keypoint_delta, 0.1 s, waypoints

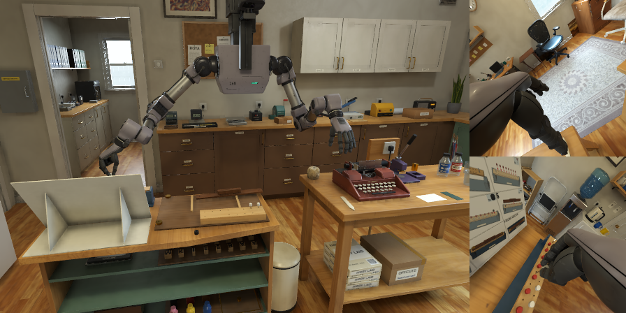R -563 450 1191, 1 100 0, -98 1 -21, 3, tips 15 37 124, 21 54 126, 5 56 125, -12 43 56, -28 40 50. L 469 352 1253, 0 100 0, -18 0 98, 96, tips 15 12 123, 26 -105 124, 5 -106 125, -16 -106 122, -40 -102 103. Base. Camera 1478, 0 30 95, 100 1 0

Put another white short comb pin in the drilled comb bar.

R472501511495501497503500502t502513496i499492497m500493497r500500500l500499501 L500500500500500500500500500t500500500 B500500500
